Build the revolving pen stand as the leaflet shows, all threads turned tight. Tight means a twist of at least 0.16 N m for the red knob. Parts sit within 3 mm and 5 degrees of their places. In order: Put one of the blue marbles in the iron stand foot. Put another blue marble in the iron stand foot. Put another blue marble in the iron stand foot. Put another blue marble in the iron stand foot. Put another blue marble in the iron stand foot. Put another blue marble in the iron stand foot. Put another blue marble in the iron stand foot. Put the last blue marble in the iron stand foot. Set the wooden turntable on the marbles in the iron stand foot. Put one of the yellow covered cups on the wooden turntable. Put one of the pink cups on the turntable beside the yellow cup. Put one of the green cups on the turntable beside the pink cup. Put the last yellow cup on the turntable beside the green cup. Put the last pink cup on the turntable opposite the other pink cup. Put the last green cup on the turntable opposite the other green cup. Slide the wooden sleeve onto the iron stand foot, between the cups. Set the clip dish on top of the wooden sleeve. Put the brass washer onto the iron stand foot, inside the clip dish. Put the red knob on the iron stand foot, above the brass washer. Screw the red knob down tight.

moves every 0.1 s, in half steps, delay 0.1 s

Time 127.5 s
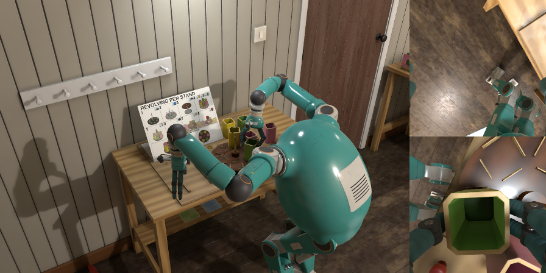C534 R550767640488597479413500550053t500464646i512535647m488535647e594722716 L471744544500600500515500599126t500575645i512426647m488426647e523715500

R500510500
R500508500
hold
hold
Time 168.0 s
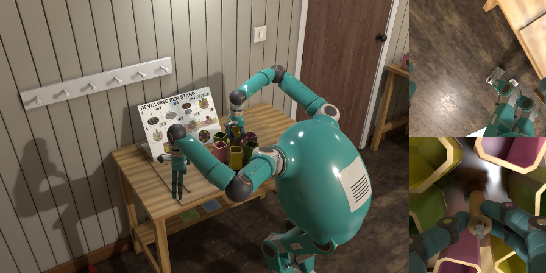C534 R531765650497600504422496563012t500484644i512511646m488516646e586702700 L471744544500600500515500599126t500575645i512426647m488426647e523715500

hold
R500502500t500509497i500496499m500491497
Rt500501500i500499500m500499500
R501500502t500498500i500501500m500501500
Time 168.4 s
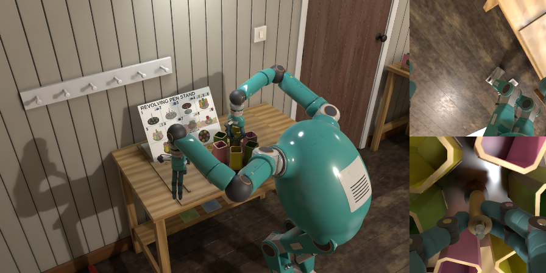C534 R531765650497600504422496563012t500484645i512511646m488517646e586702700 L471744544500600500515500599126t500575645i512426647m488426647e523715500

R501496502t500497500i500503500m500502500
R500480500t500497500i500504500m500503500
R500462500t500495500i500509500m500505500
R506446504t500495500i500509500
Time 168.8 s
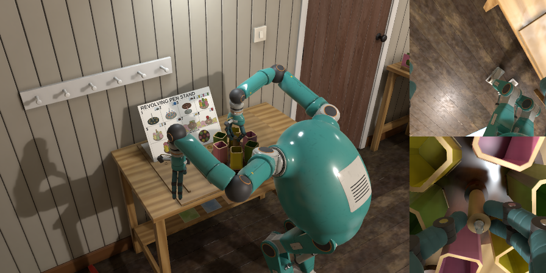C534 R531762650497600504422496563019t500480645i512515646m488519647e586701699 L471744544500600500515500599126t500575645i512426647m488426647e523715500

R512442511
R534460531500506500500t500490501i500512501m500510500e539478522
R557484555500512500500t500483501i500518501m500517500e562486546
R578508575500520500500t500476500i500524500m500524499e584500566
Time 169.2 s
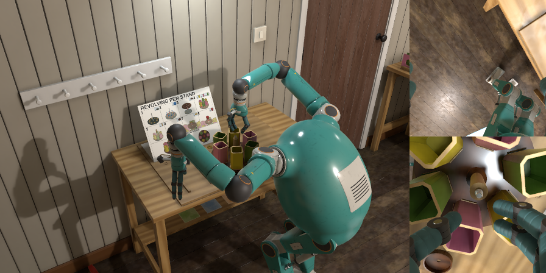C534 R536752655497600504424496565037t500472646i512526647m488527647e591696701 L471744544500600500515500599126t500575645i512426647m488426647e523715500

R593526586497526499500t500473500i500527500m500527500e601512573
R596532588497530499500t500478500i500523500m500523500e612518567
R593534586497534499500e614522556
R594534588499538498500t500494499i500507499e620526548
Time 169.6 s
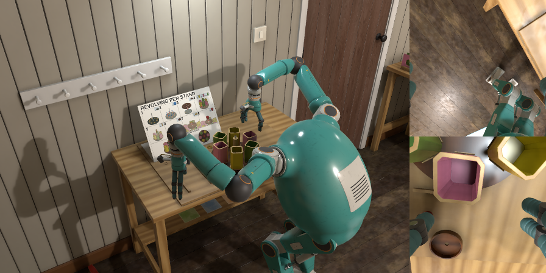C534 R556757674498600503439497579096t500443646i512556647m488556647e613698716 L471744544500600500515500599126t500575645i512426647m488426647e523715500

R597534592499540498500e629530536
R597534592497540499500e635534524
R597532592497540499500e637536510
R597534592499538498500e637538498
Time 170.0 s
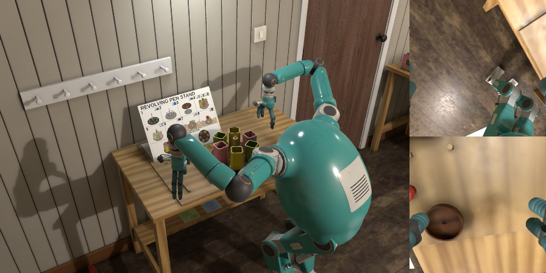C534 R577765693499600501465498594103t500439645i512560646m488560647e642705725 L471744544500600500515500599126t500575645i512426647m488426647e523715500

R597534592499536498500e630538483
R597534592499532498500
R594532590500526500500
R587530580500518500500
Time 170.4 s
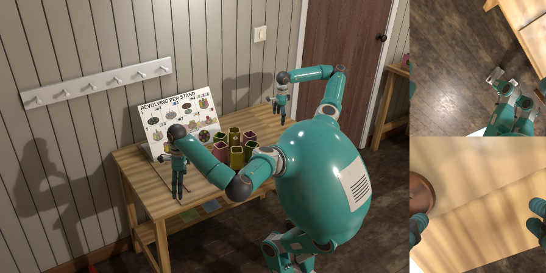C534 R599773714500600500491500600103t500439645i512560646m488560647e670713721 L471744544500600500515500599126t500575645i512426647m488426647e523715500

R571524566502512499500
R541514539
hold
hold
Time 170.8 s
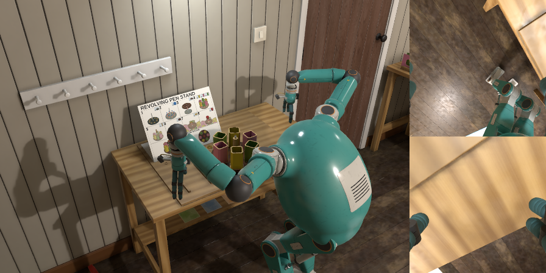C534 R612777725499600501498499600103t500439645i512560646m488560647e686718714 L471744544500600500515500599126t500575645i512426647m488426647e523715500

hold
R500500500
hold
B500501500
B500504499
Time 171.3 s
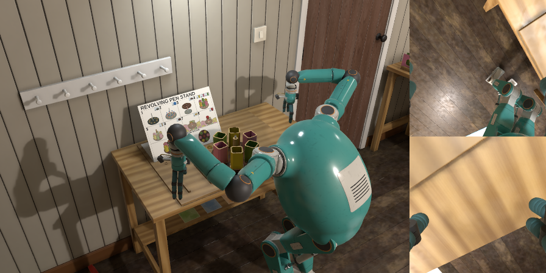C534 R612777725500600501498499600103t500439645i512560646m488560647e686718714 L471744544500600500515500599126t500575645i512426647m488426647e523715500

B499508497
B499511496
B498515495
B498519494
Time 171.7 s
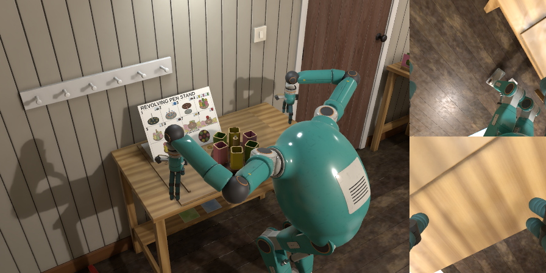C534 R610777722500600501499499600103t500439645i512560646m488560647e685718711 L468744543500600500516500599126t500575645i512426647m488426647e521715498

B498523493
B498526492
B497528491
B497530490
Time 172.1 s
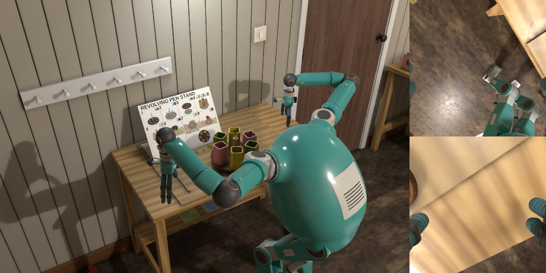C534 R606777714500600501501499600103t500439645i512560646m488560647e681718702 L460744538500600500518500598126t500575645i512426647m488426647e512715493

B497533490
B497535489
B496536488
B496537488
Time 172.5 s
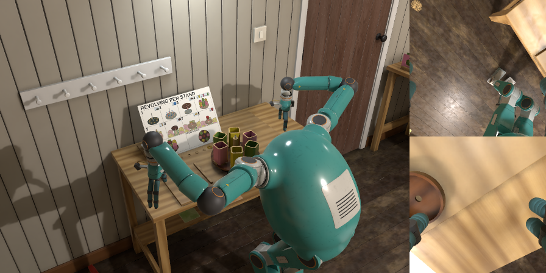C534 R601777704500600501504499600103t500439645i512560646m488560647e675718690 L449744532500600500521500598126t500575645i512426647m488426647e500715486

B496538488
B497538488
B497538488
B497537488
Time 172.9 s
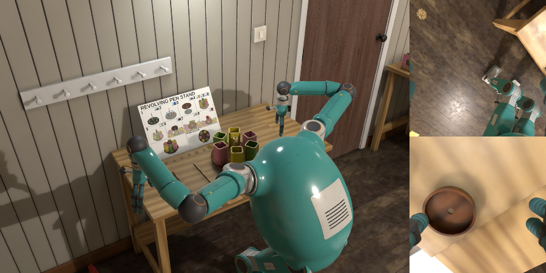C534 R594777691500600501508499600103t500439645i512560646m488560647e667718675 L436744526500600500525500597126t500575645i512426647m488426647e485715477

B496536488
B496535489
B497533490
B497531490
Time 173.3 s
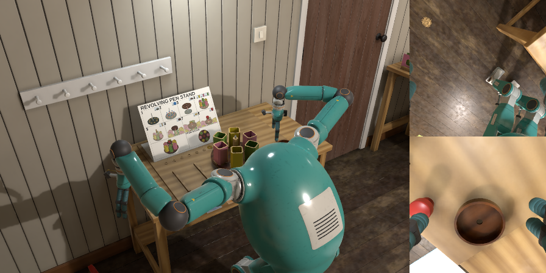C534 R587777680500600501512499599103t500439645i512560646m488560647e660718660 L423744520500600500528500596126t500575645i512426647m488426647e470715470

B497528491
B498525492
B498523493
B498519494
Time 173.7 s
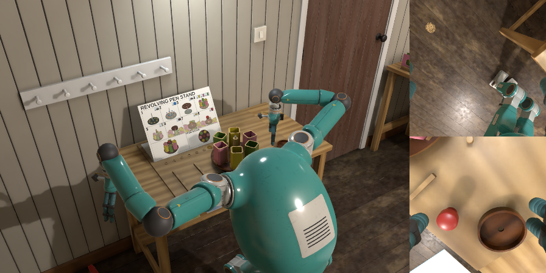C534 R581777671500600501514499599103t500439645i512560646m488560647e653718650 L413744516500600500531500595126t500575645i512426647m488426647e459715464

B498515495
B499512496
B499508497
B500504499
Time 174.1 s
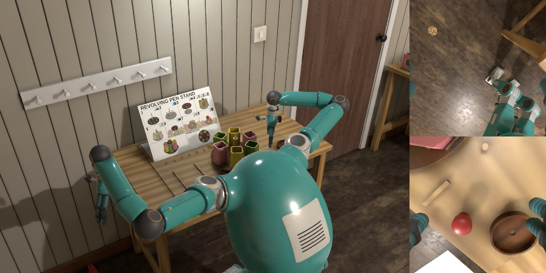C534 R578777667500600501516499599103t500439645i512560646m488560647e649718643 L408744514500600500532500595126t500575645i512426647m488426647e452715461

hold
hold
hold
hold
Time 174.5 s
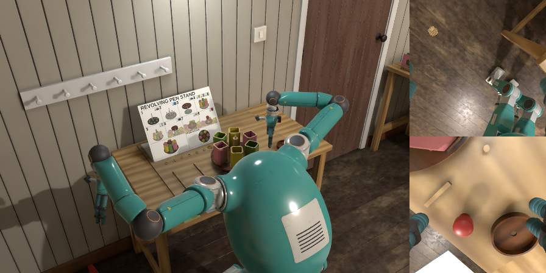C534 R578777667500600501516499599103t500439645i512560646m488560647e649718643 L407744514500600500532500595126t500575645i512426647m488426647e451715461

R503500501
R516504509
R534510520500502500500
R560518534500516500500
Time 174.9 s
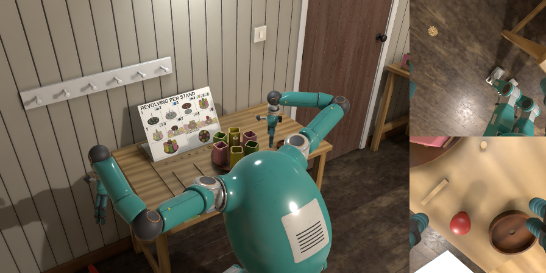C534 R580777668500600501516499599103t500439645i512560646m488560647e650718642 L407744514500600500532500595126t500575645i512426647m488426647e451715461

R579522545498528501500
R579520545498528501500
R571516539500522500500
R550506529500512500500
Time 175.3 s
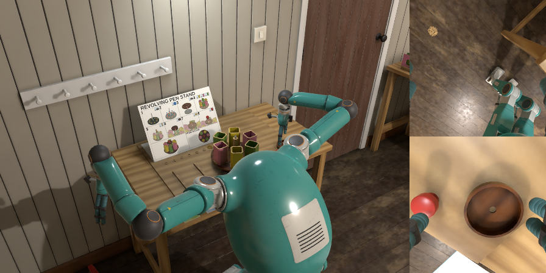C534 R596782677500600500533500594103t500439645i512560646m488560647e656719634 L407744514500600500532500595126t500575645i512426647m488426647e451715461

R529500517
R513514506
R503532501
R498526501
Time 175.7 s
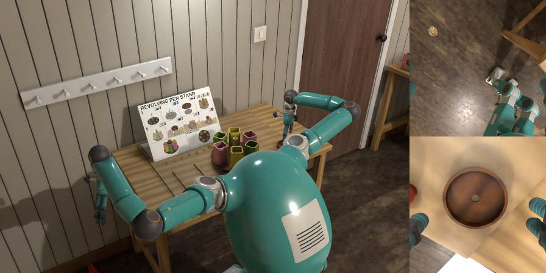C534 R602784680500600500536500593103t500439645i512560646m488560647e658719631 L407744514500600500532500595126t500575645i512426647m488426647e451715461

R498508501
hold
hold
R497520499500502500500e499508504
R495538498
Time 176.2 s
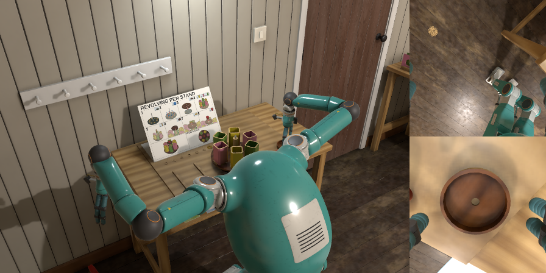C534 R602787680500600500536500593103t500439645i512560646m488560647e658719632 L407744514500600500532500595126t500575645i512426647m488426647e451715461

R496536499
R499526498t500506500i500495500m500497499
R499516498t500507500i500494500m500496499
R500510500i500494500m500496500
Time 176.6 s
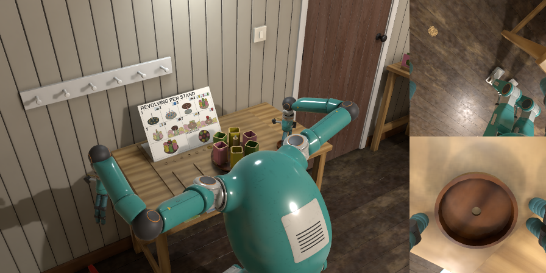C534 R602794680500600500537500593101t500440645i512559646m488559647e657720633 L407744514500600500532500595126t500575645i512426647m488426647e451715461

R500506500t500502500i500494500m500494500
Ri500494500m500494500
Rt500501500i500494500m500495500
Rt500502500i500494500m500494500
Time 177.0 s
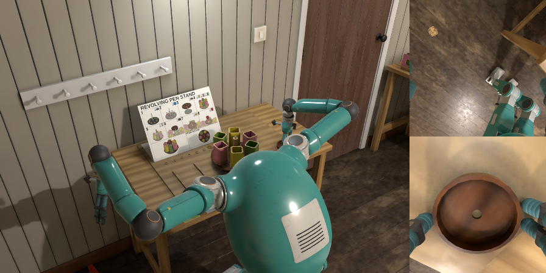C534 R602795680500600500537500593089t500446645i512551646m488552646e657720633 L407744514500600500532500595126t500575645i512426647m488426647e451715461

Rt500503500i500494500m500494500
Rt500504500i500499500m500494500
Rt500501500i500499500m500499500
Rt500507500i500495500m500496500
